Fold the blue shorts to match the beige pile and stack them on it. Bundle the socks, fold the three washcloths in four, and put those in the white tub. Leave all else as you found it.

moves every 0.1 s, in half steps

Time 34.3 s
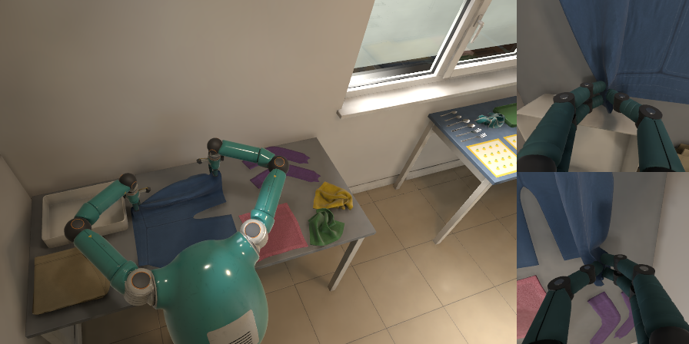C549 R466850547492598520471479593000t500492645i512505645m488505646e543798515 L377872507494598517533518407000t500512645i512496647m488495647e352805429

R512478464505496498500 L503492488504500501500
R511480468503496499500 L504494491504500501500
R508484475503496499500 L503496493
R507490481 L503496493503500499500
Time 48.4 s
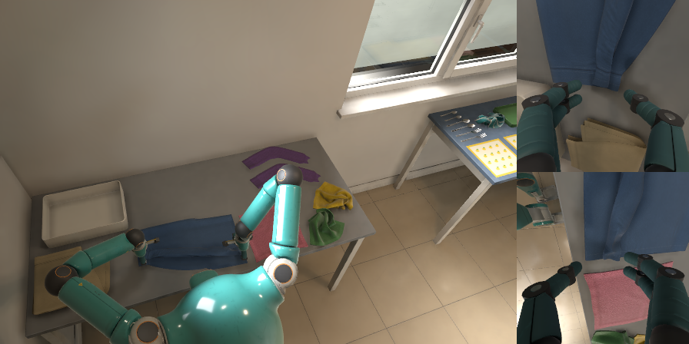C549 R504866449495599515467484593060t500461646i512538647m488538647e545747457 L399866442491596526532528409060t500539645i512462647m488462646e367781369

R503492499496500499500e514498497 L499492497496500499500
R501492498496500499500e513502499 L500494500
Re512500498 L499492502
hold
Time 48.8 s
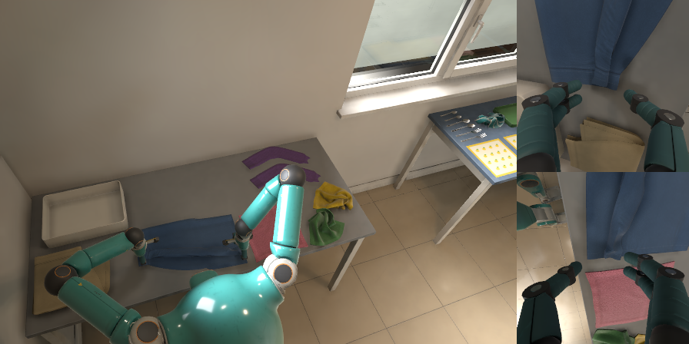C549 R504865449495599514466486593060t500461646i512538647m488538647e548747457 L399866441492597525533526409060t500539645i512462647m488462646e367780369

hold
hold
hold
hold
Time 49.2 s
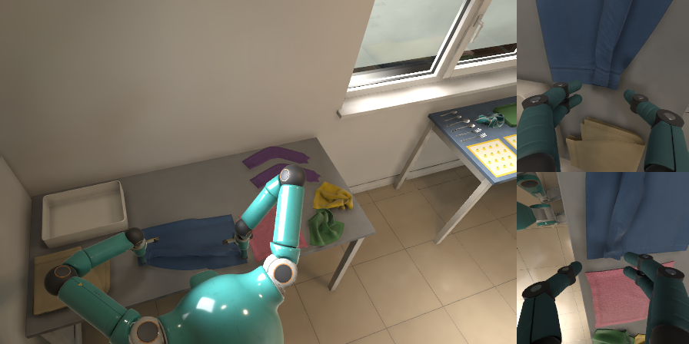C549 R504865449495599514466486593060t500461646i512538647m488538647e548747457 L399865442492597525533526409060t500539645i512462647m488462646e367780369

R496500505498500499500 L502500505496500499500
R490500509496502499500e497506503 L506500511494500498500
R483502515494502498500e498508506 L509500516490502498500
R479504520491500496500e493512508 L510502519486502497500
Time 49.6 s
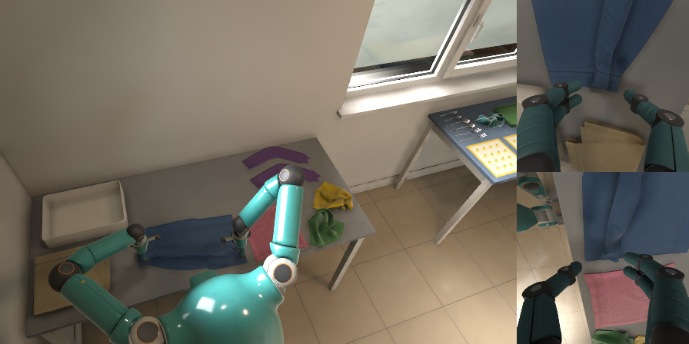C549 R502865451497599510467489594060t500461646i512538647m488538647e548748458 L401865444493598519532520407060t500539645i512462647m488462646e369781372

R474504522491500496500e494516510 L510502523486500497500
R474510522488502497500e498528516 L513512522483500493500
R473508524488502497500e504532517 L513508527483502493500
R474512522486502497500e501540520 L516512526481502495500
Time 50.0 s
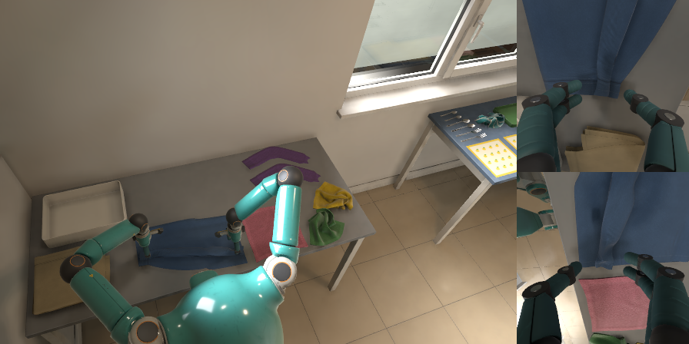C549 R496867456500600501468499595060t500461646i512538647m488538647e547753461 L404867449498600507532507405060t500539645i512462647m488462646e374783380

R475516520485502494500e498546523 L514514525479502494500
R477520519483502493500e496548522 L513518522477502493500
R482522514484502496500e491542518 L512522518477502493500
R484522507486502497500 L512522513481502495500
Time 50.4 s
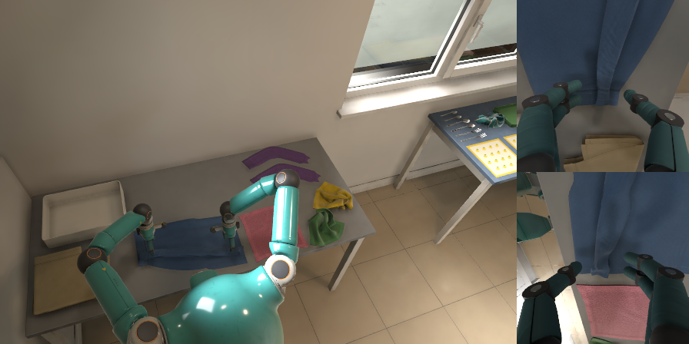C549 R491871459504599489470511595060t500461646i512538647m488538647e546762465 L407871453503599490530489405060t500539645i512462647m488462646e382789390

R491530501 L511530504488500497500
R494532500 L507530503496500499500
R496534499500500500500 L506534502
R499536497e492530510 L504536501
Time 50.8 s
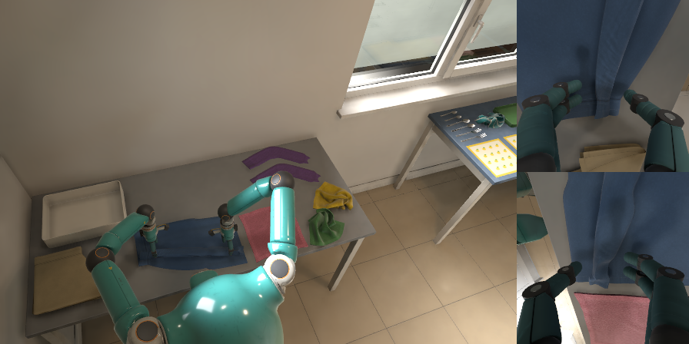C549 R490877458505599487470514594060t500461646i512538647m488538647e542768467 L409877453505599486530485406060t500539645i512462647m488462646e386795394

R499534497e500536511 L504534501
R500532496 L506534496
R504520484 L507522483
R507508472 L509508471e484488487
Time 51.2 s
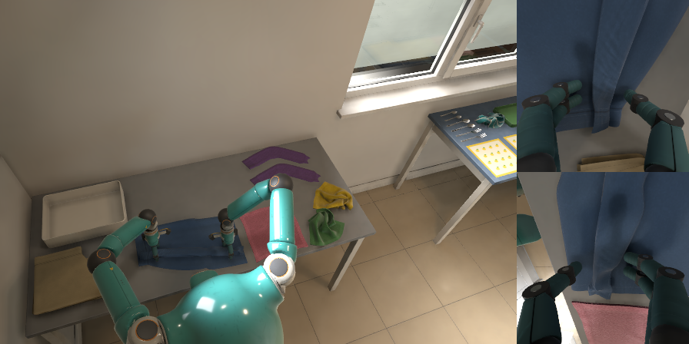C549 R491884456505599487470514594060t500461646i512538647m488538647e541774469 L410884451504599486530486406060t500539645i512462647m488462646e386798394

R509502465 L509502465
R512502464 L511500466
R511500466 L511500466
R511500468 L511500466
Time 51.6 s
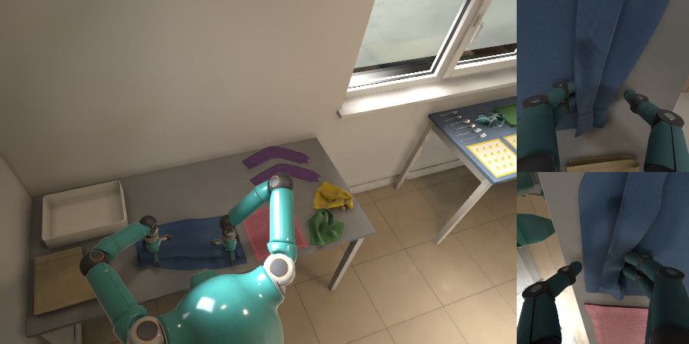C549 R493884449504599487470514594060t500461646i512538647m488538647e541773469 L412884444504599487530486406060t500539645i512462647m488462646e382795390

R511500466e508506501 L509500465
R511500466e514514501 L509500465
R511500468e510512502 L510500469
R509500471 L507500472
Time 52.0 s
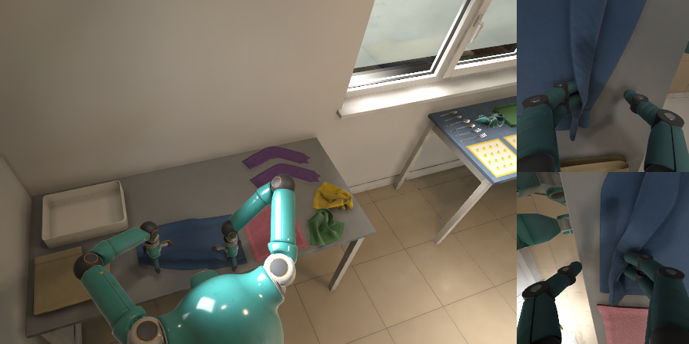C549 R495884442504599487470514594060t500461646i512538647m488538647e543774469 L414884437504599487530486406061t500539645i512462647m488461646e379793387

R507502477 L505502476
R504500484 L505500483
R504500491 L504500491
Ri500499500m500499500
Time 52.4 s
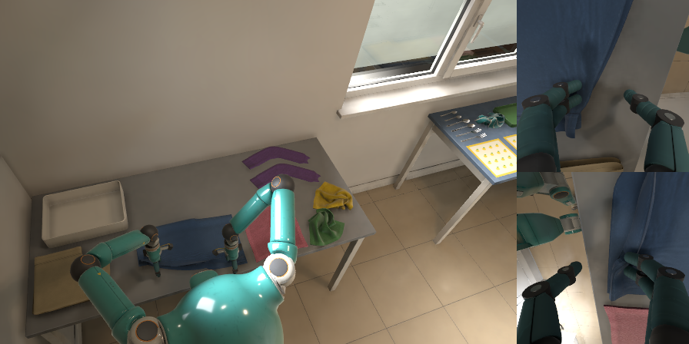C549 R496884439504599487470514594061t500461646i512538647m488539647e543775469 L415884433504599486530486406061t500539645i512462647m488461646e377793385

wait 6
Rm500499500
hold
R500500496 L501500498
R501500492 L502500494
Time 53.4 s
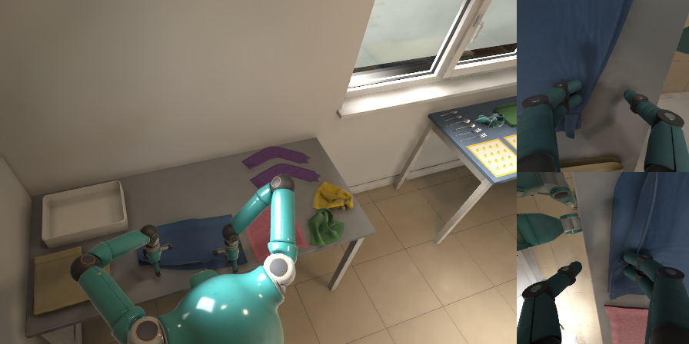C549 R496884438504599487470514594060t500461646i512538647m488538647e543775469 L415884433504599486530486406061t500539645i512462647m488461646e377793385

R503500488 L504500489
R505502483m500499500 L505500487
R504502478 L507500483
R504500478 L508500480
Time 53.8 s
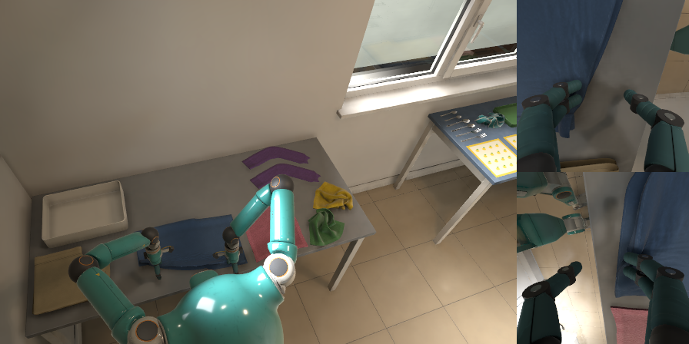C549 R497884434504599487470514594060t500461646i512537647m488538647e542775469 L417884430504599487530486406061t500539645i512462647m488461646e376792384

R505500476 L507500477
R506500474m500501500 L507500477
R505500476m500501500 L509500478
R506498479 L509498478
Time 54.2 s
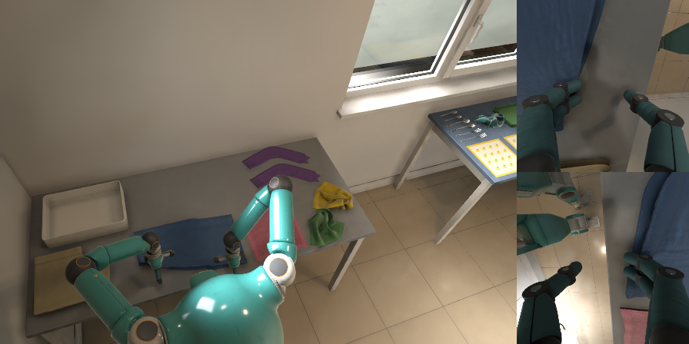C549 R498884429505599487470514594060t500461646i512537647m488538647e541776469 L418884425504599487530486406061t500539645i512462647m488461646e374791382

R507494483 L506494479
R504486489e501486498 L505486483
R503480493e502480494 L505480487
R504476495e507480494 L504476491
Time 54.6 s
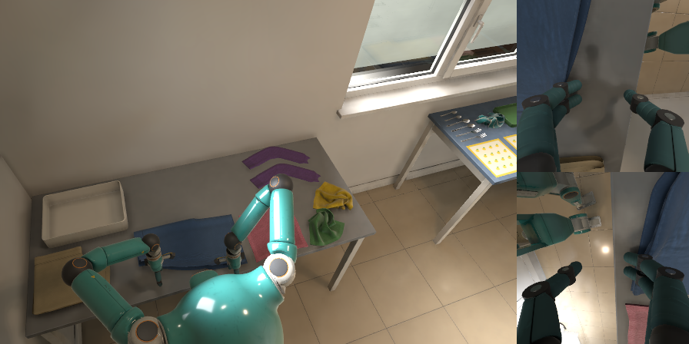C549 R499881427504599487470514594060t500461646i512537647m488538647e541774469 L419881422504599487530486406061t500539645i512462647m488461646e373789380

R503476497 L502476494
R503480499 L502482494
R500482500 L501482498
R500486500 L501484498
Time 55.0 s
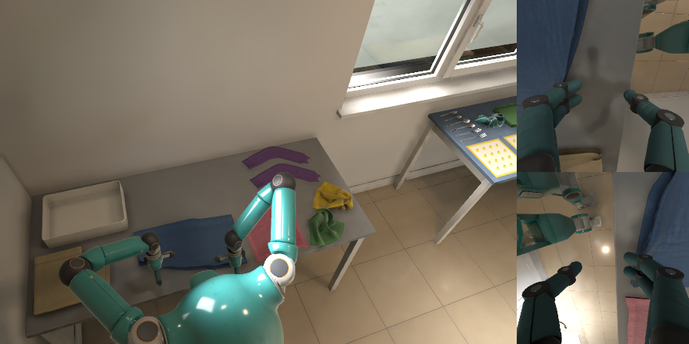C549 R500877427504599487470514594060t500461646i512537647m488538647e543770468 L420877421504599486530486406061t500539645i512462647m488461646e372786379

R500490500 L501490498
hold
hold
hold
B501500497
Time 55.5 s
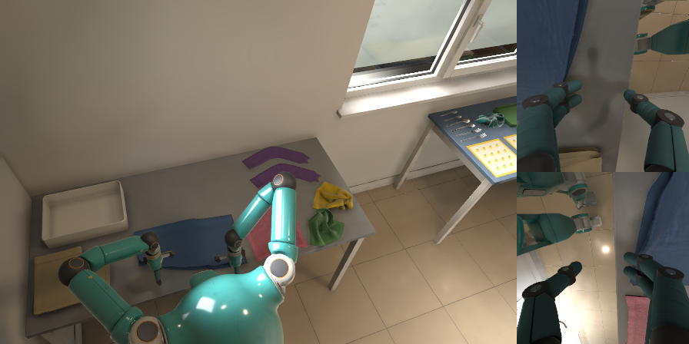C549 R500876427505599487470514594060t500461646i512537647m488538647e544770468 L420876421504599486530486406061t500539645i512462647m488461646e372785378

B501500489
B502500476
B504499464
B505499453
